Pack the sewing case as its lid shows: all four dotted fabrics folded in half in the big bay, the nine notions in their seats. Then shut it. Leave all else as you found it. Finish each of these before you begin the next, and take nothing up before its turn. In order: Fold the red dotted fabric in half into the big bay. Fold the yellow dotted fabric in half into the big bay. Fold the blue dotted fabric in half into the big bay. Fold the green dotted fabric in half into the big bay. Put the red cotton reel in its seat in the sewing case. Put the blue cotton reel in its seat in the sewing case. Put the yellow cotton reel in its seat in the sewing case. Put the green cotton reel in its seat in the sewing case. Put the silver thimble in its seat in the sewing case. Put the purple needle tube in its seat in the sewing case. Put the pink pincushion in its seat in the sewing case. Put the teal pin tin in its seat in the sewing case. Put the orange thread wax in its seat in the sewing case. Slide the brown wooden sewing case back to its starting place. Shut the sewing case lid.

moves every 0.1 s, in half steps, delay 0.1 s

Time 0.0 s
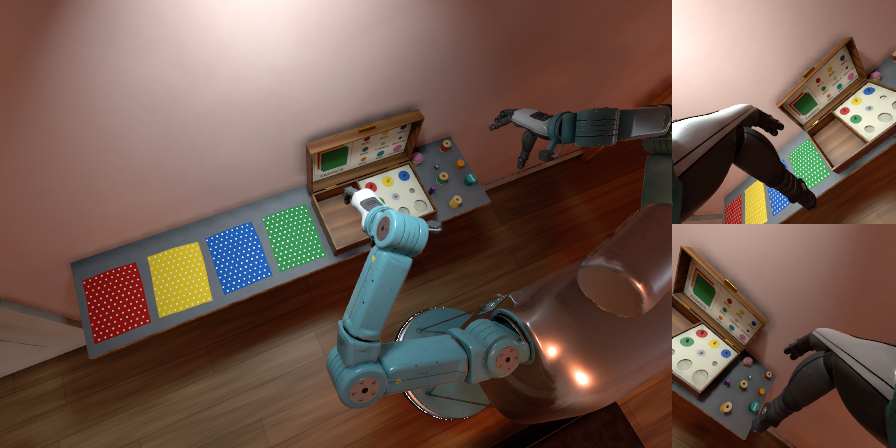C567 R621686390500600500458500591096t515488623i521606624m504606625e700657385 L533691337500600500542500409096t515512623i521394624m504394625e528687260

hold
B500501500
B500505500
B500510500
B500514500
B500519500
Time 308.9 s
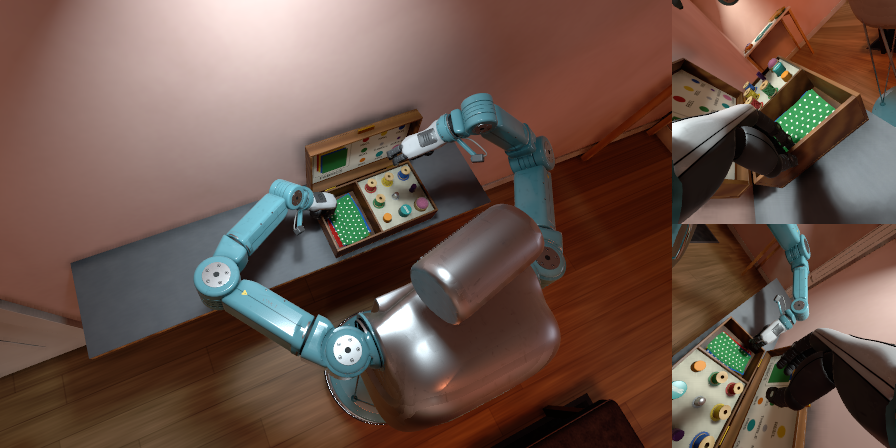C567 R563707390492597525405500469032t515523624i521570625m504570626e646703394 L513767373500600501410500456003t515465624i524447625m504447625e457705303

L499500498t500502500i501500499m500498500
Lt500502500i501499499m500498500
Lt500505500i501494500m500494501
Lt500507500i499487500m500490500
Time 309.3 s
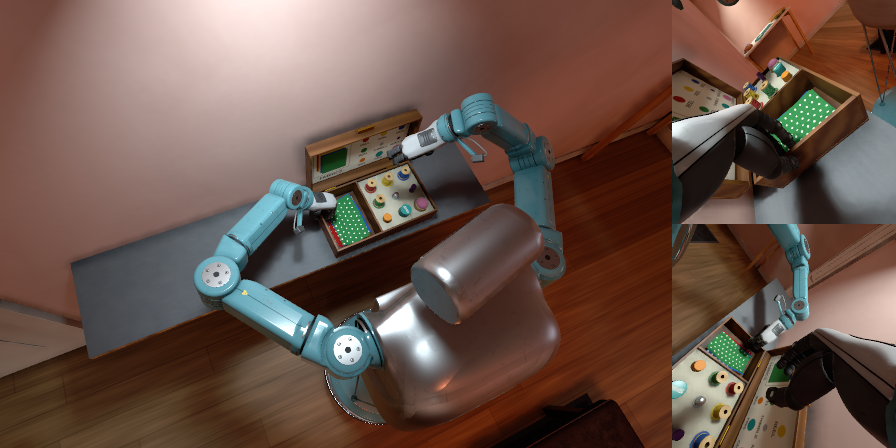C567 R563707390492597525405500469032t515523624i521570625m504570626e646703394 L513767373500600500410500456009t515468624i526445624m503444625e457705303

Lt500505500i497488501
Lt500502500i497493501m501494500
Li497499500
R510502501 L500498500i498500500
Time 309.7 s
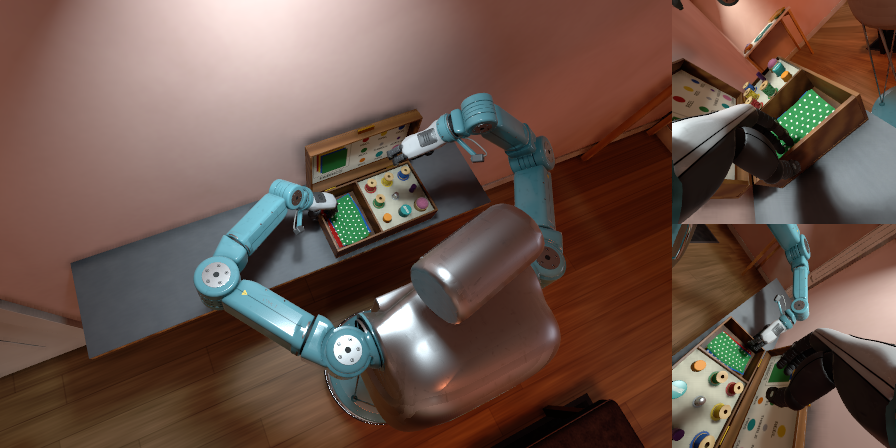C567 R563707390492597525405500469032t515523624i521570625m504570626e646703394 L513767373500600500410500456024t515473624i523434625m504434625e457705303

R527504501497504499500 L500492500
R550506503496510498500 L500482500
R570510504494514499500e572504481 L500472500
R583512505492516498500 L500464500
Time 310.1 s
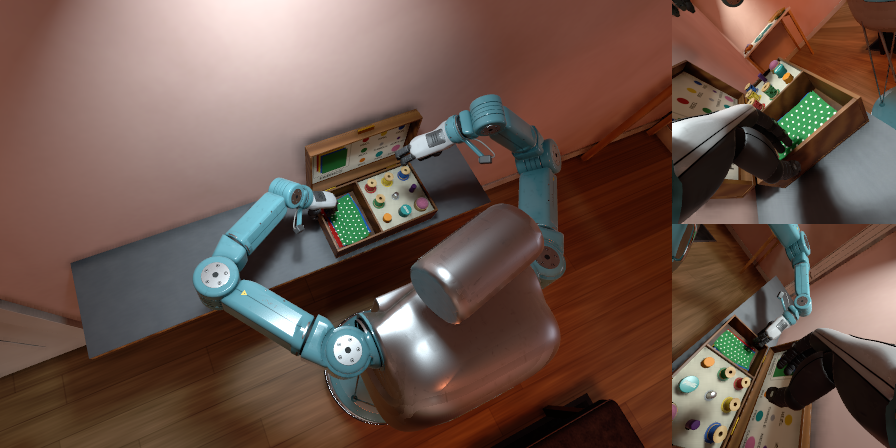C567 R572709390494597523403500475032t515523624i521570625m504570626e655704392 L513763373500600500410500456024t515473624i521434625m504434625e457704303

R588512507492516498500 L503458501
R588512507492516498500 L505452504
R587512505491516497500 L510446508
R580510505491516497500 L513448508e507468510
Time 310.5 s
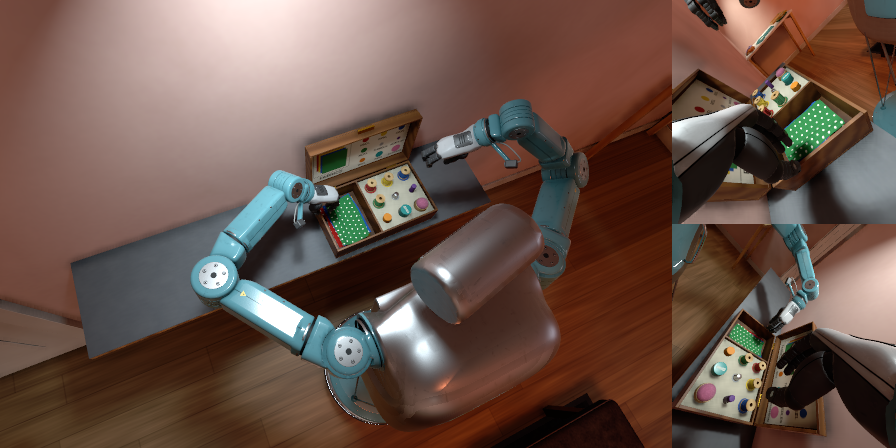C567 R591711391497598517401499487032t515523624i521570625m504570626e673705384 L514753373500600501410500456024t515473624i521434625m504434625e457700303

R563508504493512497500 L512458507e508472512
R540504502497508499500 L509470506
R517504501 L505486504
hold
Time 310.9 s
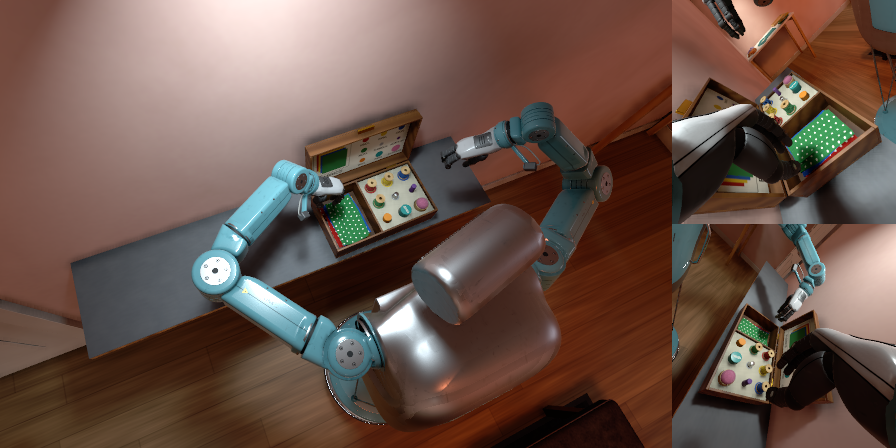C567 R600712392498599514400499493032t515523624i521570625m504570626e683705377 L516747375500600500410500456024t515473624i521434625m504434625e458696305

R500500500
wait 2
Lt500503501i499495501m500503499
Lt500514503i498483503m500514488
Lt500528501i496470501m501523469
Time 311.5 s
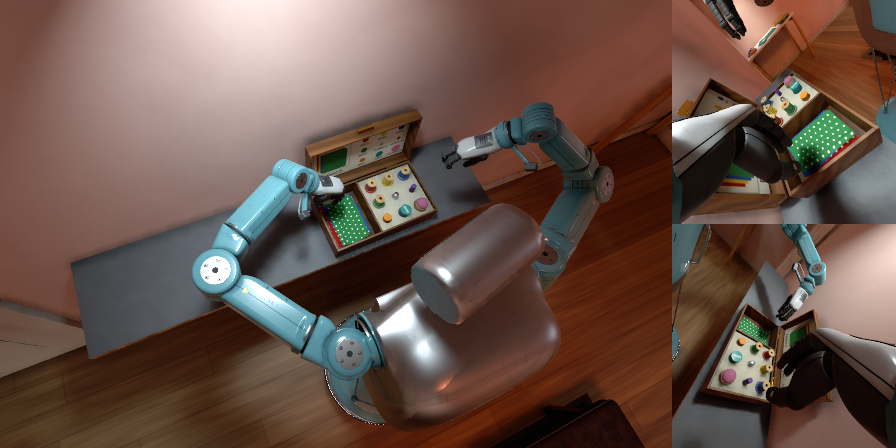C567 R601712392499599514400500493032t515523624i521570625m504570626e682705377 L516747375500600500410500456026t515475625i521431626m504436624e458696305

Lt500533498i495469497m502518457
Lt500526496i496479495m501507466
Lt500514497i498490497
Lm500499493
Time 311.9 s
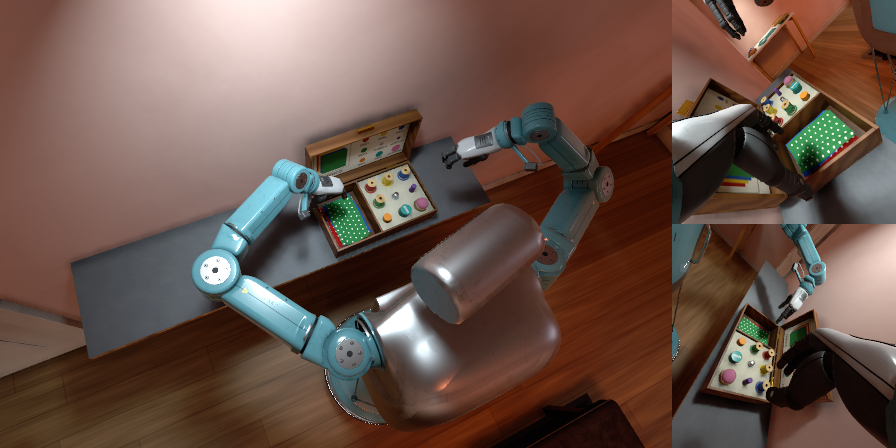C567 R601712392499599514400500493032t515523624i521570625m504570626e682705377 L516747375500600500410500456064t515507625i516398625m506458581e458696305

hold
L502498499t500498501i499507502
R508502502497502499500 L508480502501500502500t500492501i499511501
R516506502497504499500 L517456508505500504500t500488501i500511501
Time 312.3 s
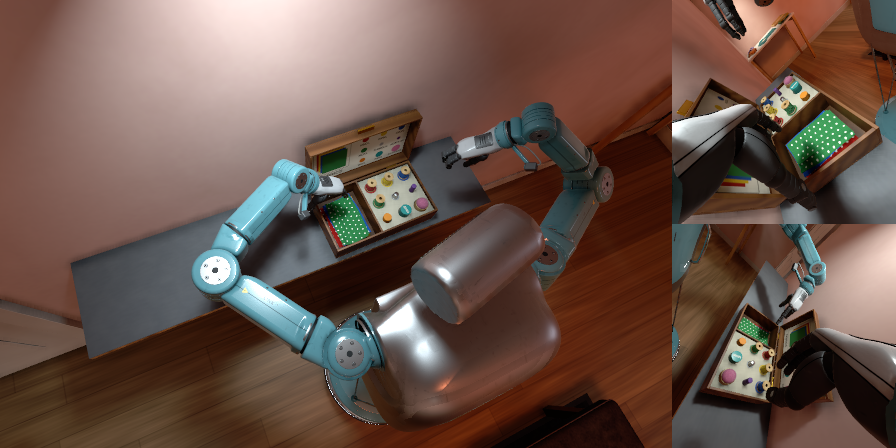C567 R601713392499599514400500493032t515523624i521570625m504570626e683705377 L516746375500600500410500456069t515511623i515399625m506457574e458695305

R524510503497506499500 L527432516508500504500t500487501
R530514506496506501500 L533418521511500505500i500505500
R533516507496506501500 L538416528513500506500i500504500e524454525
R533514507496508501500 L540420531513500506500t500503499i500501500e529448526
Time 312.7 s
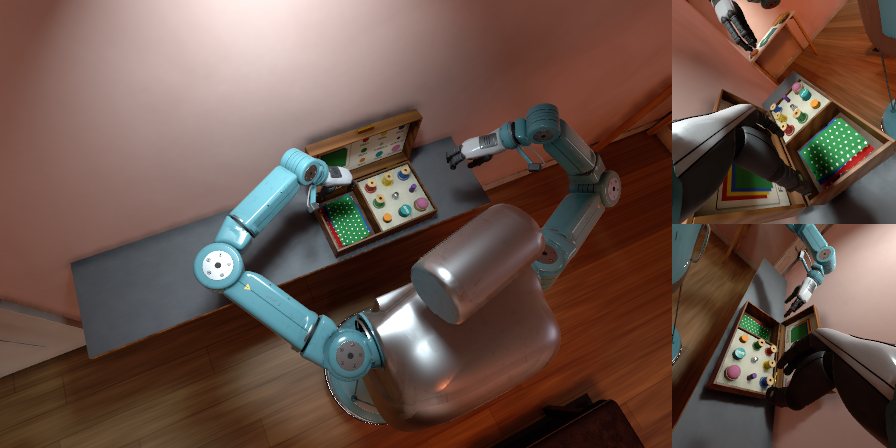C567 R606715393499599511400499497032t515523624i521570625m504570626e689704371 L522731378496600507410500456049t515496626i515409625m506457574e462687309

R532514505496508501500 L539428534511500505500t500499500i500508500m500500499
R534514504496508501500 L537434538511500505500t500501499i500501500m501500500
R533516507494508499500 L538446542513500506500t500499499
R533514507496508501500 L538452547513500506500t500501499i500498500m500500501
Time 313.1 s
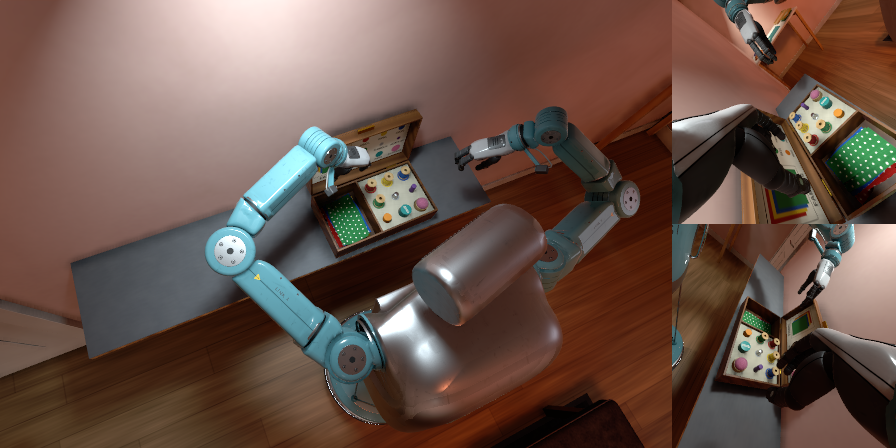C567 R613718394499600508400499503032t515523624i521570625m504570626e695701363 L530717386492599515410500456047t515497625i515413625m506457574e469679316

R533514507496508501500e523488466 L541456559513500506500t500499500i500499500
R534514504496508501500 L542460575513500506500e564476549
R533516507496508501500 L536470584512500507500e570484552
R533514507494508499500 L528476582511500505500t500499500e569488546
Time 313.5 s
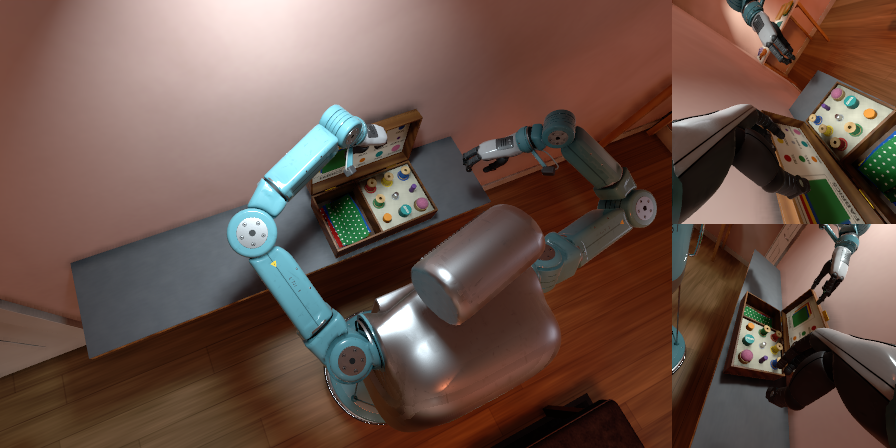C567 R620721395500600505400499509032t515523624i521570625m504570626e700697355 L538708400488596524410500456048t515496624i515411625m506457575e482674326

R532514505494506499500 L514490565508500502500
R533514507496506501500 L502502547506500501500
R527514504496506501500 L494514528
R519510504497506499500 L495514515
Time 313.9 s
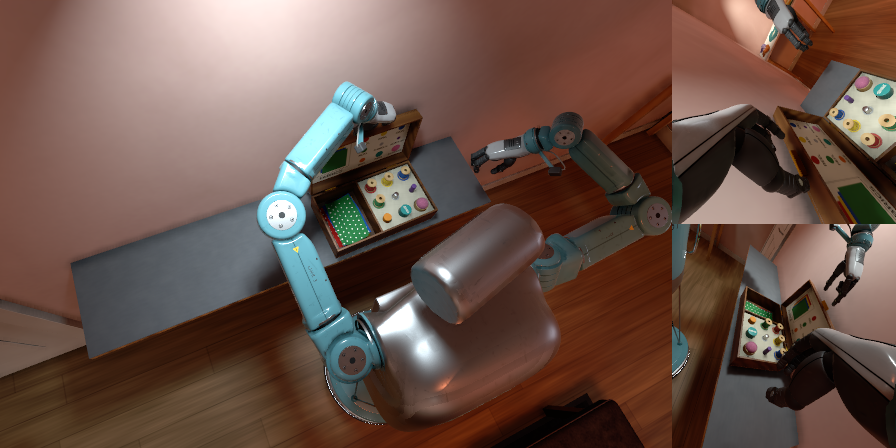C567 R627724396500600501401500514032t515523624i521570625m504570626e703693349 L541706413486595528410500457047t515496624i515411625m506457575e490675331

R511504502 L497510507
hold
hold
hold
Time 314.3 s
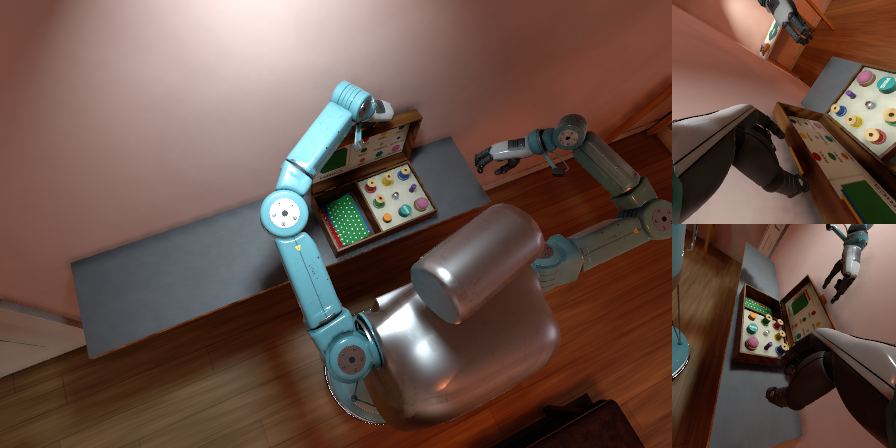C567 R629725396500600500401500516032t515523624i521570625m504570626e704692348 L540708414486595528410500457047t515496624i515411625m506457575e490676332

L498504501
L499508503
L499514506
L499516506
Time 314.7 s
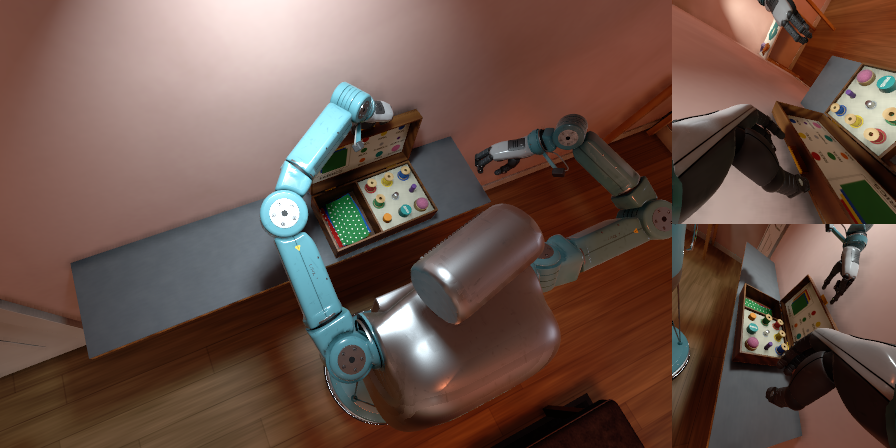C567 R629725396500600500401500516032t515523624i521570625m504570626e703693348 L540710415486595528410500457047t515496624i515411625m506457575e490677332

L499518506
L499516506
L498514504
L499510503
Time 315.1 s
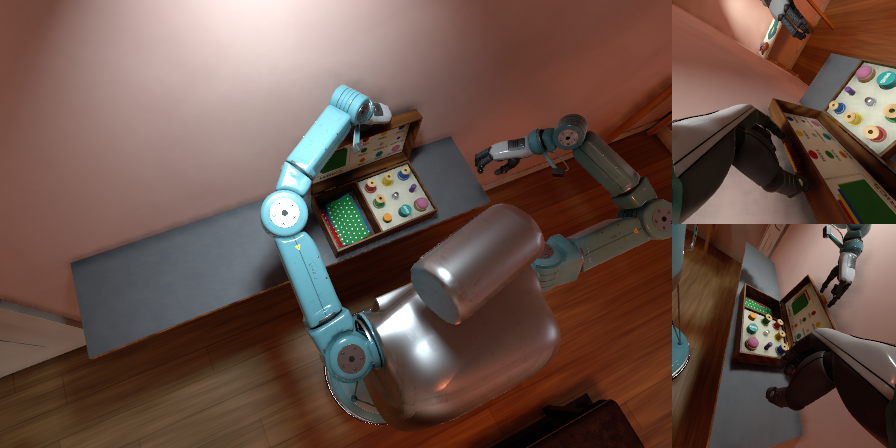C567 R629725396500600500401500516032t515523624i521570625m504570626e703693348 L540713416486595528410500457047t515496624i515411625m506457575e490679333

hold
hold
L500500500
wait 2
Lt500494500i500506500
Lt500489500i500511500
Lt500488500i500512500
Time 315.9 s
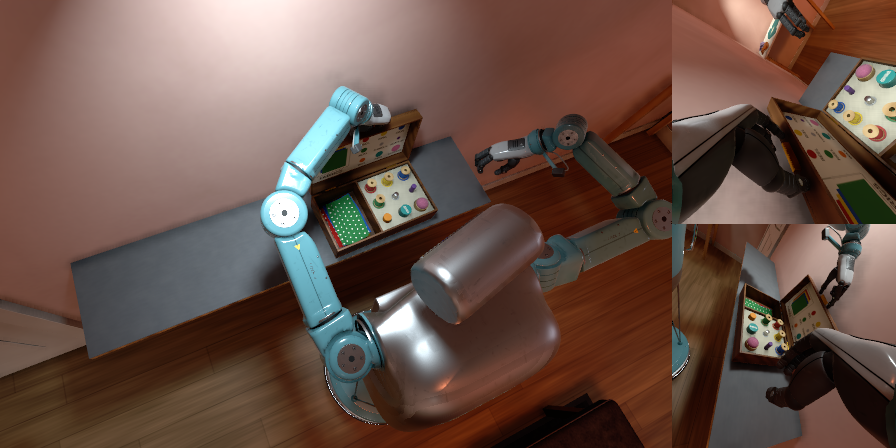C567 R629725396500600500401500516032t515523624i521570625m504570626e703693348 L540714416486595528410500457042t515493624i515414625m506457575e490679333

Lt500489500i500512500
Lt500491500i500512500
Lt500501500i500503500
Lt501494499i502508498m500500498
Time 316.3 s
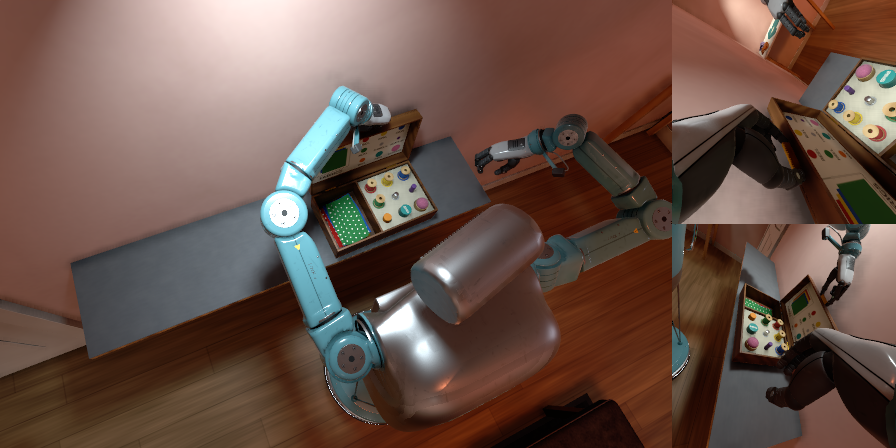C567 R629725396500600500401500516032t515523624i521570625m504570626e703693348 L540714416486595528410500457030t515485625i514424626m506457574e490679333

Lt501487498i502513497m500500497
Lt501485498i502515497m500500497
Lt501483497i502517497m500500497
Lm500500497
Lm500500497
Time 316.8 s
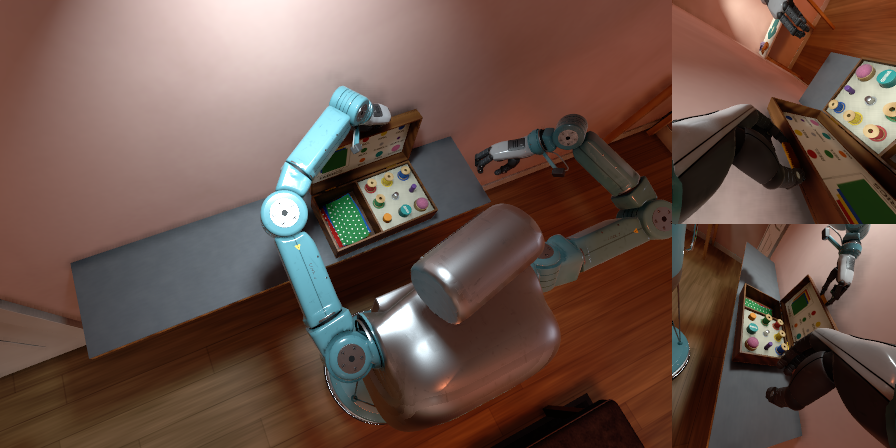C567 R629725396500600500401500516032t515523624i521570625m504570626e703693348 L540714416486595528410500456029t515484624i515425625m506457570e490679333

Lm500500497
hold
Lm500500497
hold
L504500492m500500497
L508498483
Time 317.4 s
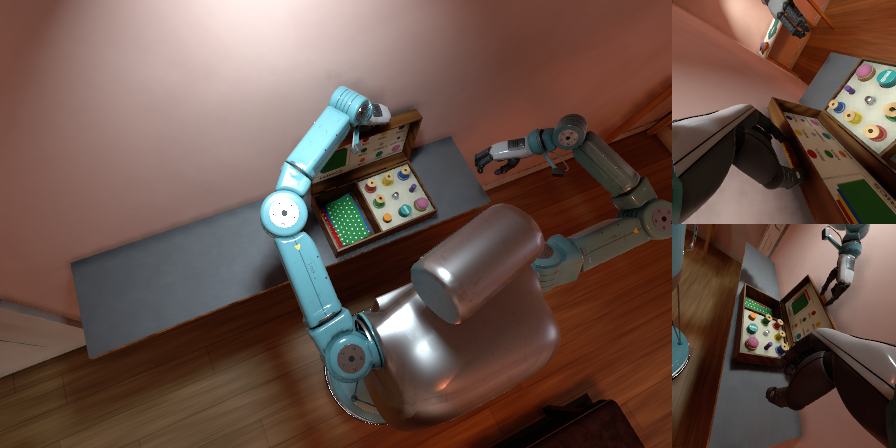C567 R629725396500600500401500516032t515523624i521570625m504570626e703693348 L540714416486595528410500456029t515484624i515424625m506456565e489679333

L511498473
L515498468t501484498m500499499
L517498465
L516500463e483484482
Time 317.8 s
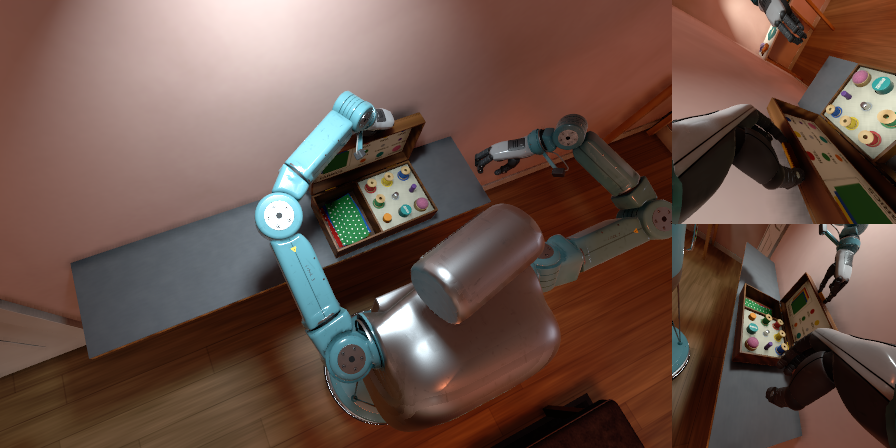C567 R629725396500600500401500516032t515523624i521570625m504570626e703693348 L542713411486595528410500456029t515484624i515425625m506456563e487678331

L517502465e487482484
L516504466
L516506466
L516506466
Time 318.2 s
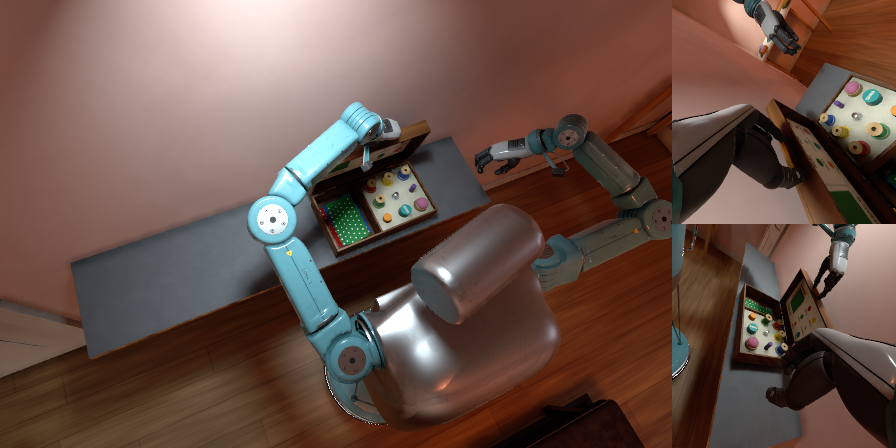C567 R629725396500600500401500516032t515523624i521570625m504570626e703693348 L546713403486595528410500456029t515484624i515425625m506455563e483674327

L516508463500500500500
L516510466
L516510466
L514512467
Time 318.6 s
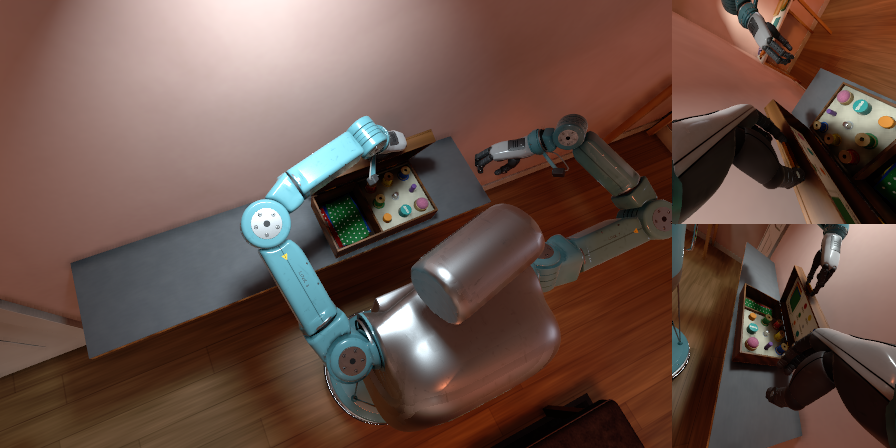C567 R629725396500600500401500516032t515523624i521570625m504570626e703693348 L550714395486595529410500456029t515484624i515424625m506455563e481673324

L514514467500502500500e496488491
L514516467
L514516467
L513518470500500500500
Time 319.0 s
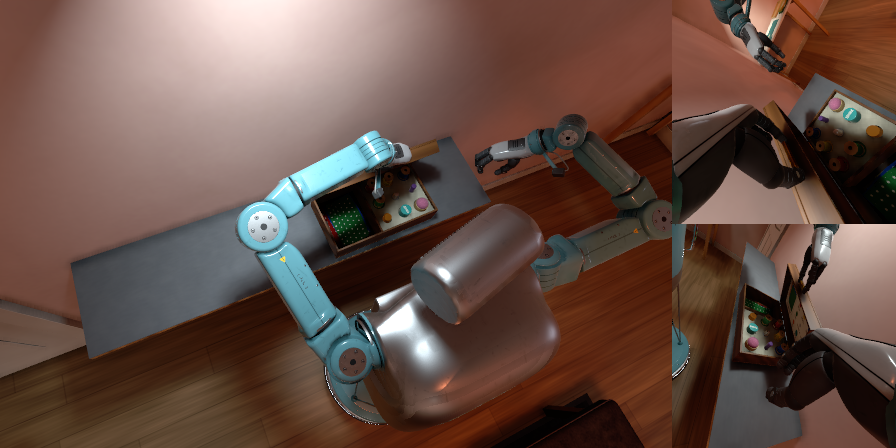C567 R629725396500600500401500516032t515523624i521570625m504570626e703693348 L553717388486595529410500457029t515484624i515424625m506455563e480671322

L511516476
L508512483
L502508492
L499504498
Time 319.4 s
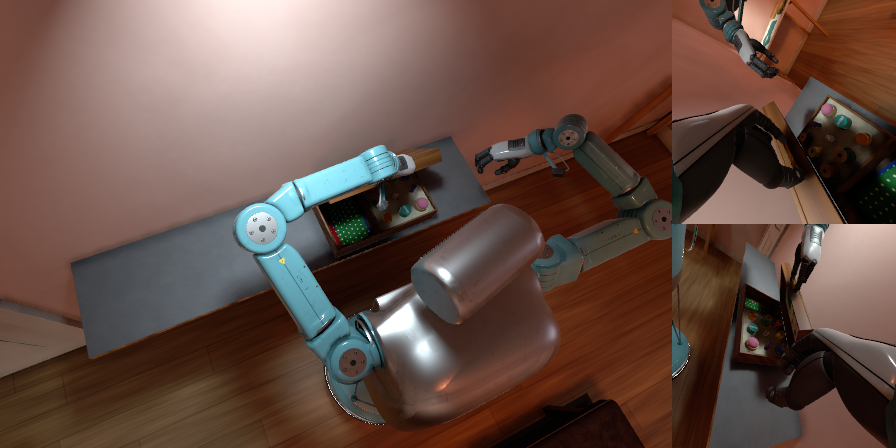C567 R629725396500600500401500516032t515523624i521570625m504570626e703693348 L555720383486595529410500457029t515484624i516424625m506455563e479670322

hold
L498502501
hold
L501504497
L503508491
L506514484
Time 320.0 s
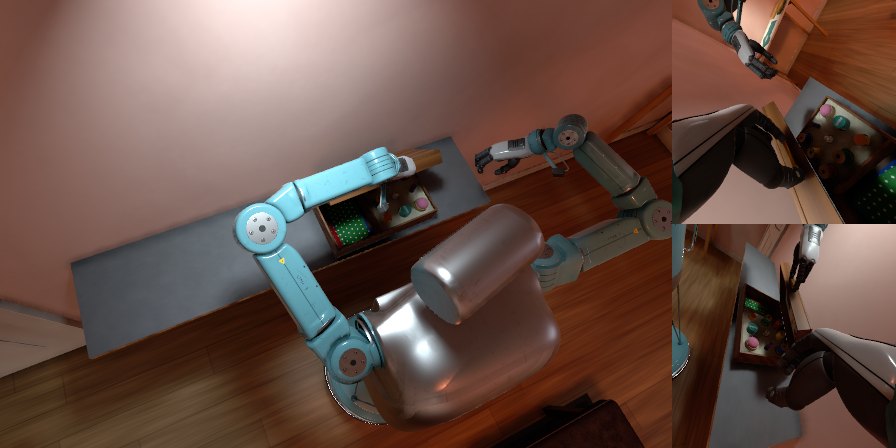C567 R629725396500600500401500516032t515523624i521570625m504570626e703693348 L556720383486595529410500457029t515484624i516424625m506455563e479670321

L509520477
L511526473
L511528473e501494497
L511530473e503498501
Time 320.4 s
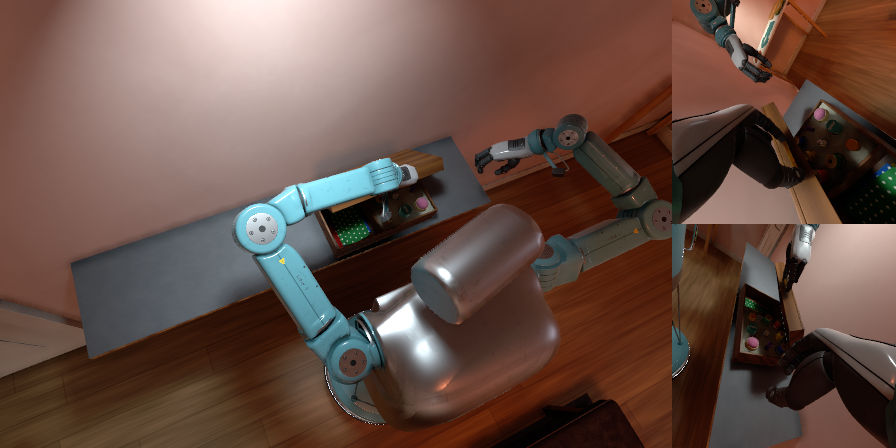C567 R629725396500600500401500516032t515523624i521570625m504570626e703693348 L558724377486595529410500457029t515483624i516424626m506455563e479669321

L511530476500500500500
L509532477
L509532477502500499500
L509534477
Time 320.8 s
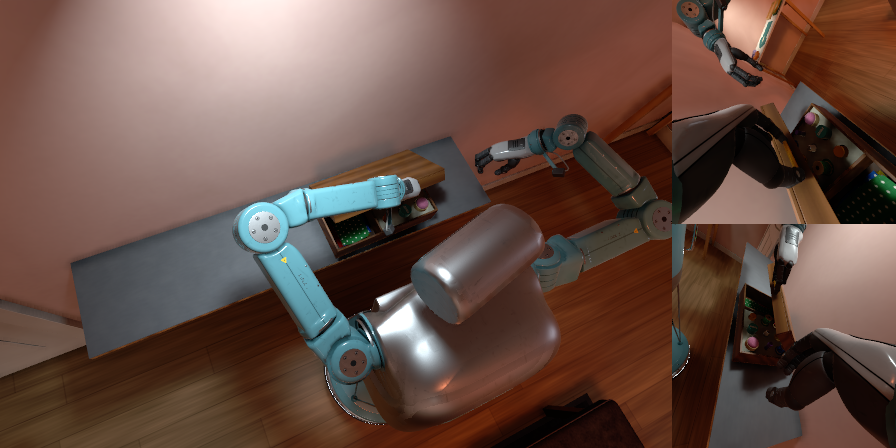C567 R629725396500600500401500516032t515523624i521570625m504570626e703693348 L561730372485594529410499456029t516483625i516424626m506455563e480670322

L508534480
L507536481
L506536484
L506536484
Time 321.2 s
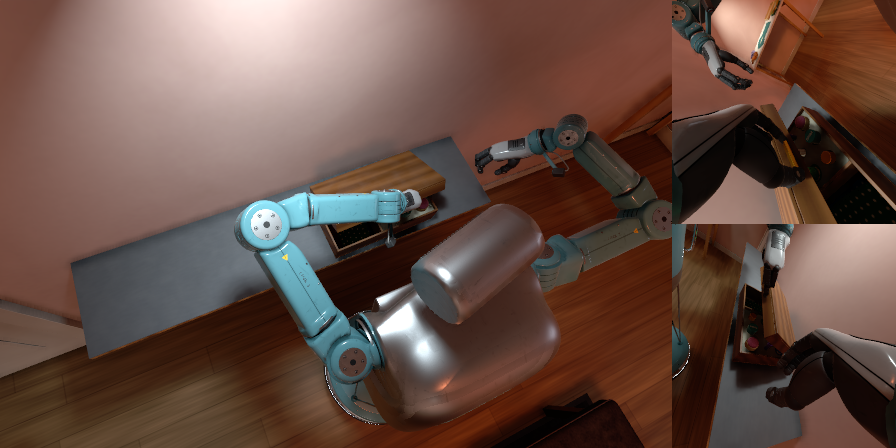C567 R629725396500600500401500516032t515523624i521570625m504570626e703693348 L563737367485594530410500456029t516483625i516424626m506455563e480673324

L505536485
L505540485e503520512
L506540487501500502500
L503536491
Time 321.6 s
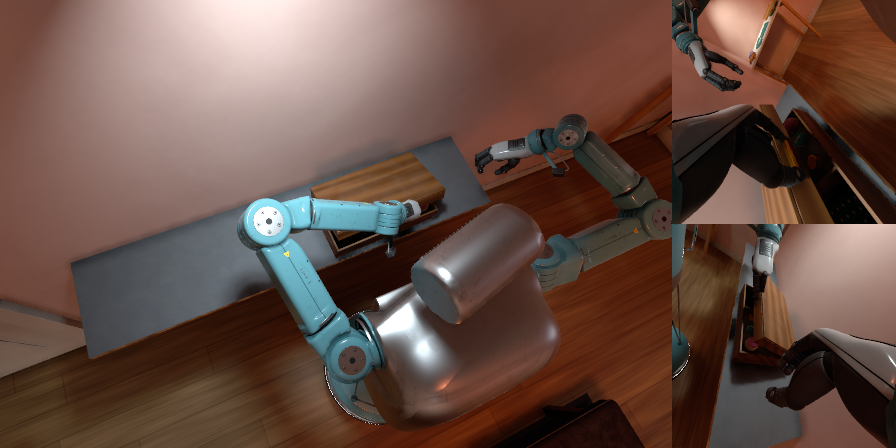C567 R629725396500600500401500516032t515523624i521570625m504570626e703692348 L565745364485594530410500457029t516483625i516424626m506455563e482678327

L502532492
L501526494
L501520497
L499516498
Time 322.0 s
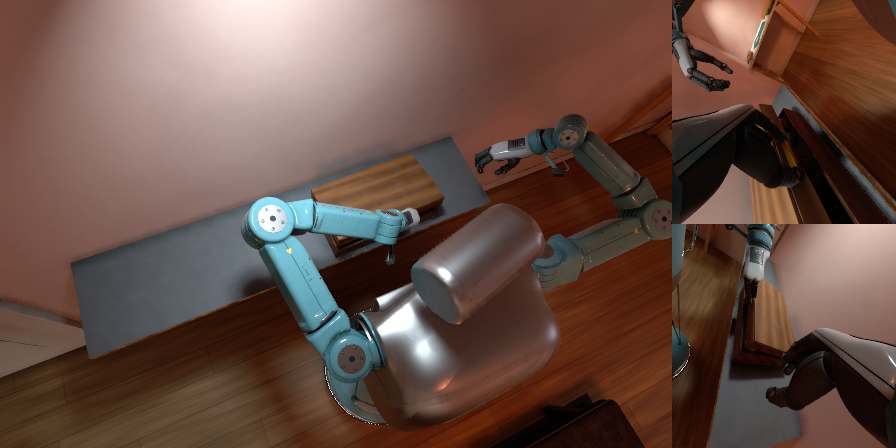C567 R629725396500600500401500516032t515523624i521570625m504570626e703692348 L565751362485594530410500457029t516483625i516424626m506455563e482682329

L499516498
L499518498
L499518498
L499516498
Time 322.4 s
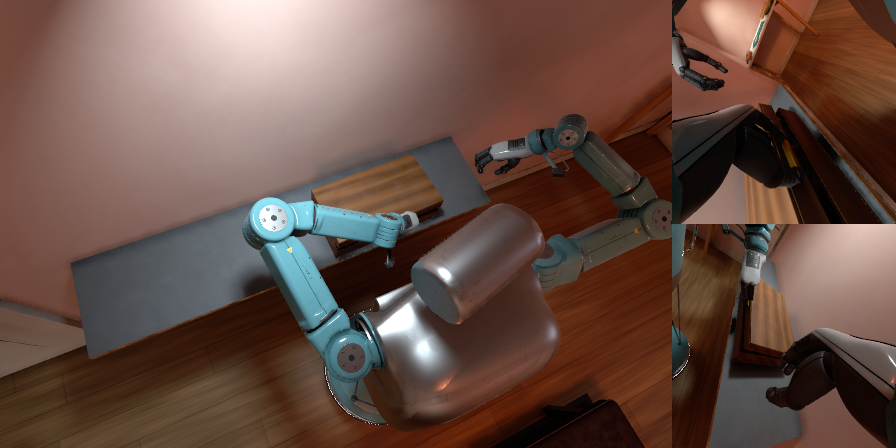C567 R629725396500600500401500516032t515523624i521570625m504570626e703692348 L566754362485594530410500457029t516483625i516424626m506455563e482685330

L499516498
L498516501
L498514501
L498508501
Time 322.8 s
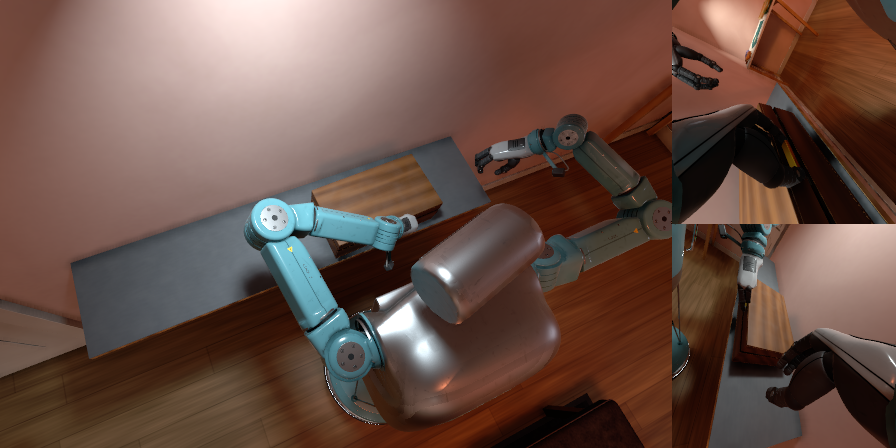C567 R629725396500600500401500516032t515523624i521570625m504570626e703692348 L566758361485594530410500457029t516483625i516424626m506455563e482688331

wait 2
L497500502
L497502502
L497504502
L497504502
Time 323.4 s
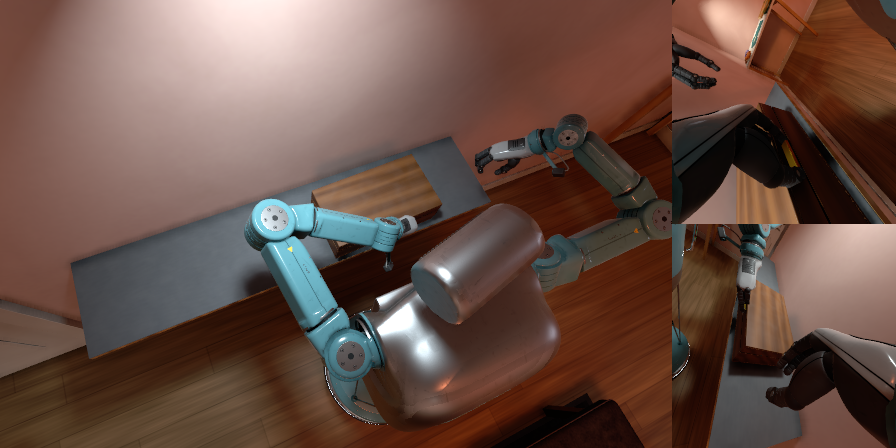C567 R629725396500600500401500516032t515523624i521570625m504570626e704692348 L566759361485594530410500457029t516483625i516424626m506455563e482689331

L497504502
L497504502
L498504504
hold
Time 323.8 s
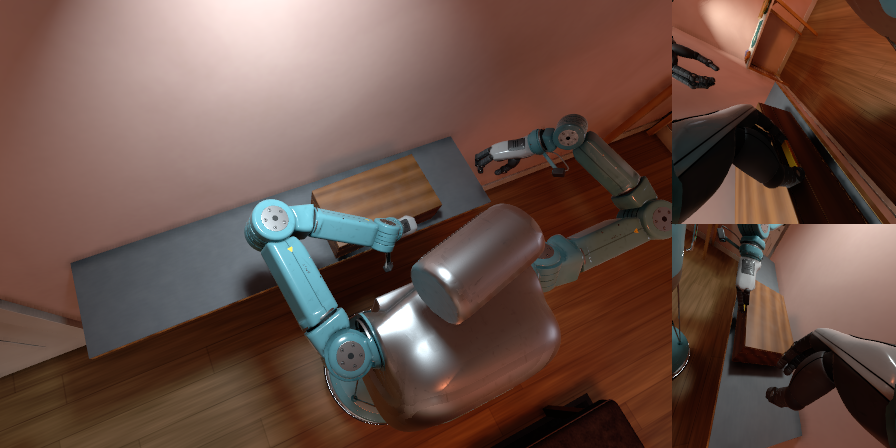C567 R629725396500600500401500516032t515523624i521570625m504570626e703692348 L566759361485594530410500457029t516483625i516424626m506455563e482690331

L497504502
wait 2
Lt500493499i500509499
L497502499t501500500i500501500
Lt500501500i500499500
Lt500502500i501499500
Lt500503500i501499500
Lt500503500i500499500
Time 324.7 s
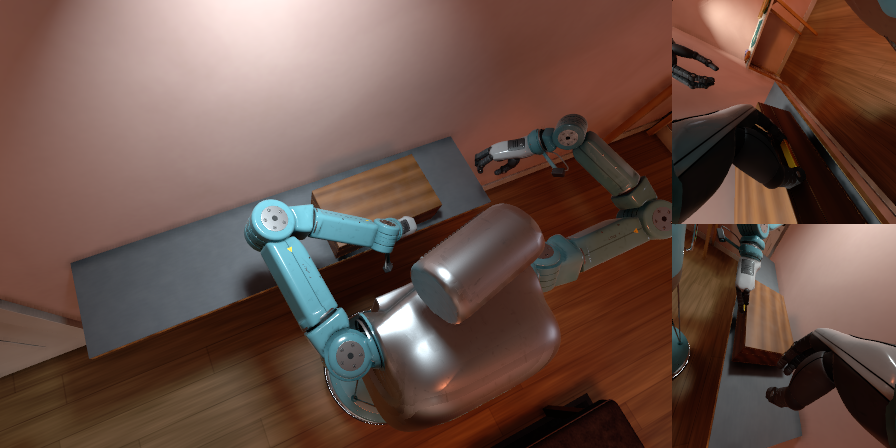C567 R629725396500600500401500516032t515523624i521570625m504570626e703692348 L566760361485594530410499457032t516485625i516420626m506455563e482690331

Lt500508500i500493500m500501504
Lt499509500i499490500m500500506
Li499493500m500500506
Lm500500506
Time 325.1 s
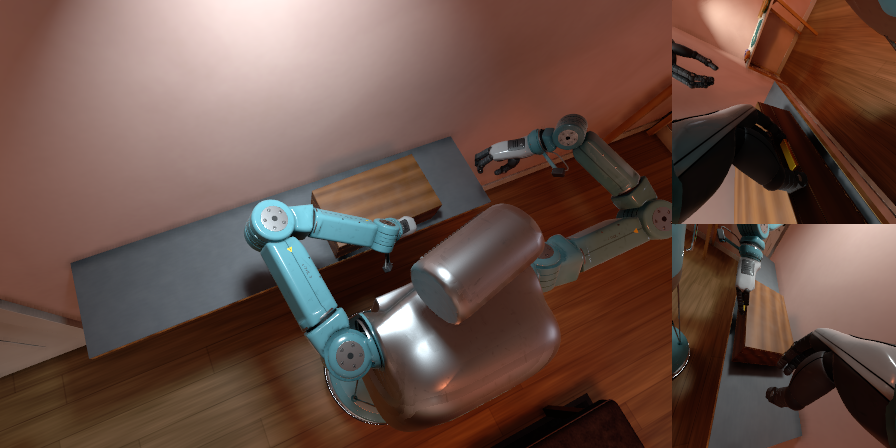C567 R629725396500600500401500516032t515523624i521570625m504570626e703692348 L566760361485594530410499456044t516493625i515412626m506456568e482690331

Rt500494501i500506500m500506500 L502494499t500505500i500496500m500501505
Rt500489501i500511500m500511500 L502488496t500510500i501491500
Rt500484500i500515500m500515500 L504476495t500514499i501487499m500500502
Rt500483500i500517500m500517500 L502464496t500513498i500488498
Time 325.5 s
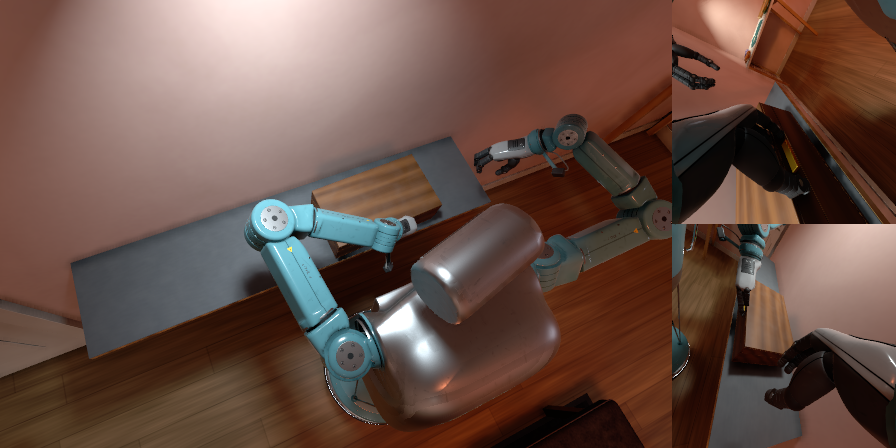C567 R629725396500600500401500516043t515518625i521576626m504576626e703692348 L566759361485594530410499457053t515499625i515406626m506457573e482689331

Rt500482500i500517500m500517500 L493450497497500499500e493450483
Rt500482499i500517499m500517499 L482436498492496496500e482442469
Rt500486498i500513498m500514499e502504499 L465428497485492491500e464440449
L448426494478490488500
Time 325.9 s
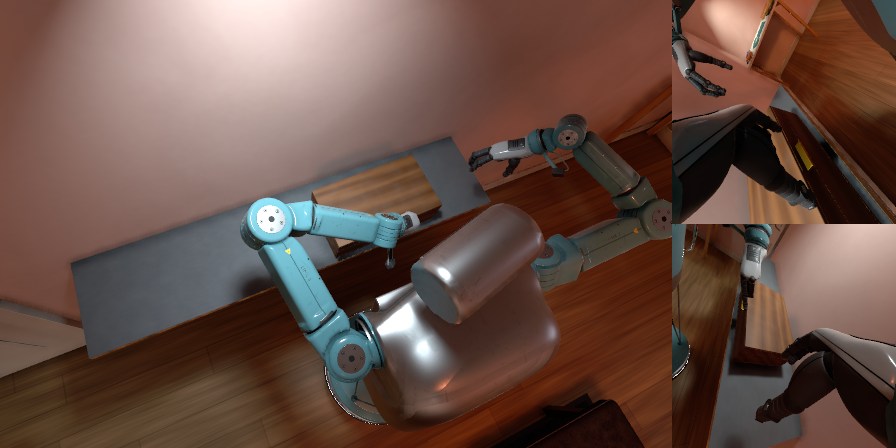C567 R629725396500600500401500516093t515493624i521601625m504600625e703693348 L564747360486595527411500455071t515512623i515395624m506457574e478677324

L440436489478490488500
L440454485482490490500
L437466484487490492500
L434472484489490495500
